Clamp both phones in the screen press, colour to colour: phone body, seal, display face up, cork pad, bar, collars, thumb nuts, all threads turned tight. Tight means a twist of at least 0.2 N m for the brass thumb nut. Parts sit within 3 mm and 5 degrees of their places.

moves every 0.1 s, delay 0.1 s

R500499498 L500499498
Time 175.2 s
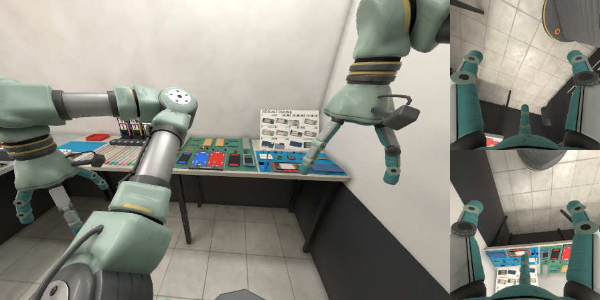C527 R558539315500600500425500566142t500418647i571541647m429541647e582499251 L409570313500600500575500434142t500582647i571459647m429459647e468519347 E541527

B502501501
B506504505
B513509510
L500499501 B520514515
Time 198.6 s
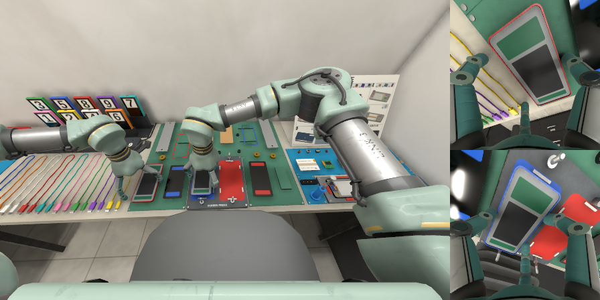C548 R483619325500600500600500504078t500441646i535522646m465521646e550541325 L420625323500600499600500504131t500573646i564463647m436463647e367545282 E500548

hold
hold
hold
R502498499
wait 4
R501500501500499500500
R502501502500498500500
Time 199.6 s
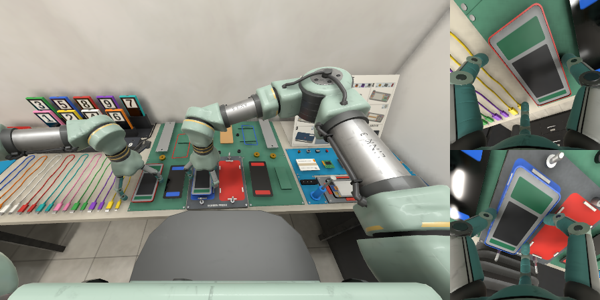C548 R483619325500600500600500504078t500441646i535522646m465521646e551541325 L420625323500600499600500504131t500573646i564463647m436463647e367545282 E500548

R502505501
R502507500
R501509499
R501509499501500501500
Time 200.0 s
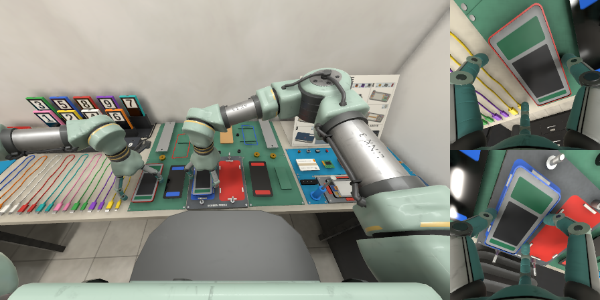C548 R483621326500600500600500505078t500441646i535522646m465521646e551542325 L420625323500600499600500504131t500573646i564463647m436463647e367545282 E500548

hold
R501503499
hold
hold
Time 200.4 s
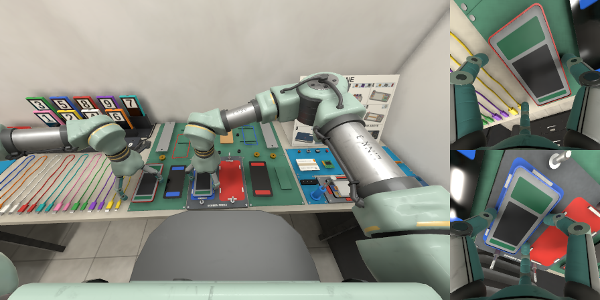C548 R483623326499600501600501505078t500441646i535522646m465521646e551544326 L420625323500600499600500504131t500573646i564463647m436463647e367545282 E500548

hold
Rt499510500i499496499m503494499
Rt500503500i500498500m501498500
Rt500499500i501500500m499500500
Rt500498500i502501500m498501500
Rt500497500i503502500m496501500
Rt500496500i504502500m496502500
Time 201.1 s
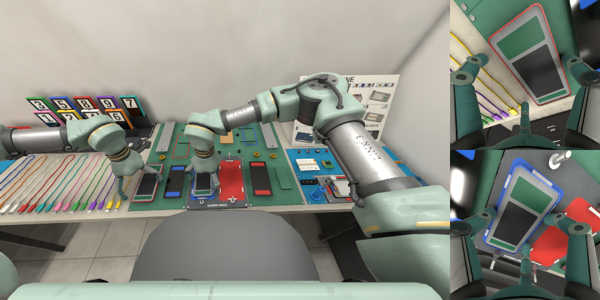C548 R483623326499600501600501505082t500438646i536523646m464523646e551544326 L420625323500600499600500504131t500573646i564463647m436463647e367545282 E500548

Rt500490500i519510500m480510500
Rt500494500i523511499m477511499
Rt500499500i524511498m483508499
Rt500505500i507503499m495502500
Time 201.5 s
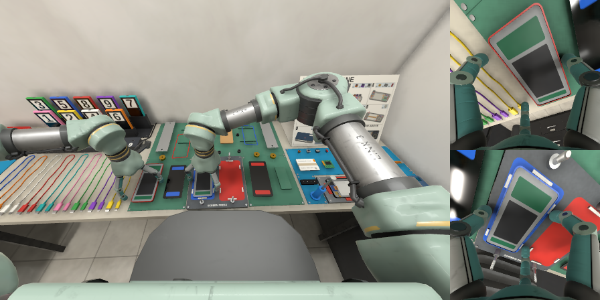C548 R483623326499600501600501505114t500431646i554532647m446532646e551544326 L420625323500600499600500504131t500573646i564463647m436463647e367545282 E500548

R501498499t500506500i498499500m501499500
R501491499t500504500i495497501m503498501
R501484499
R501480499
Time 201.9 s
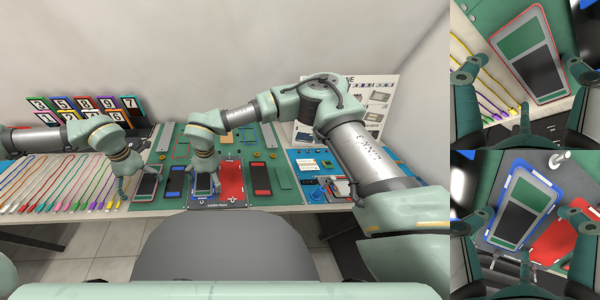C548 R483622326499600501600501505112t500437646i556533646m445532646e551542325 L420625323500600499600500504131t500573646i564463647m436463647e367545282 E500548

R501481498
R501486498
hold
hold
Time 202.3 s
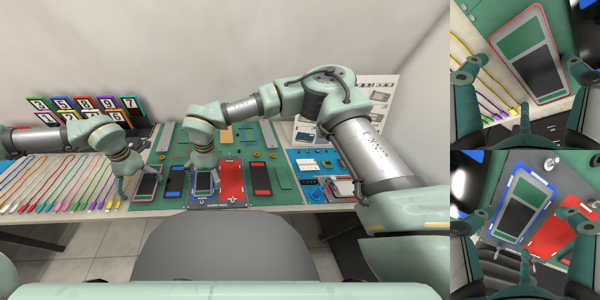C548 R483617326499600501600501505110t500437646i555532646m446531647e552539325 L420625323500600499600500504131t500573646i564463647m436463647e367545282 E500548

hold
hold
Rt500506500i492496500m507496500 Lt500489500i494504500m506504500
Rt500510500i490494500m509495500 Lt500485500i490506500m510506500
Rt500509500i495497500m508495500 Lt500489500
